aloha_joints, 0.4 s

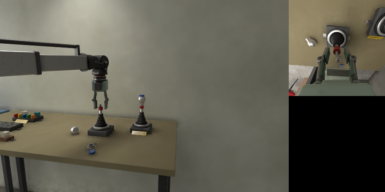R joints 11 91 196 196 0 -92 -28, 885 -160 149, 0 0 -100, 30 -95 0, 42. Torso joints 656. Camera 108 -690 368, 92 34 -18, 35 -94 1
[0.190, 1.596, 0.196, 0.196, 0.001, -1.600, -0.492, 0.44, 0.656]

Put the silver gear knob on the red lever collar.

[0.210, 1.643, 0.163, 0.163, 0.106, -1.521, -0.713, 0.69, 0.656]
